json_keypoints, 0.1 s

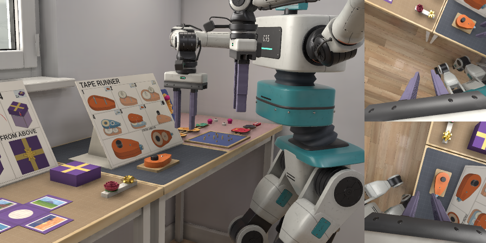R 410 0 137, 0 0 -100, 81 -59 0, 38. L 339 299 247, 0 0 -100, -20 -98 0, 38. Base. Camera 730 1348 423, -22 -96 -19, -97 22 2
{"right": {"points": [409.7, 0.8, 257.0, 386.3, 17.5, 136.9, 433.2, -16.5, 137.1]}, "left": {"points": [339.4, 299.4, 366.5, 333.6, 270.8, 246.6, 345.2, 327.6, 246.5]}, "base": [0.0, 0.0, 0.000]}

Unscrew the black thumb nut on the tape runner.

{"right": {"points": [409.6, 0.5, 257.0, 386.3, 17.4, 136.9, 433.2, -16.6, 137.0]}, "left": {"points": [339.6, 299.1, 366.6, 333.8, 270.7, 246.7, 345.3, 327.5, 246.6]}, "base": [0.0, 0.0, 0.035]}
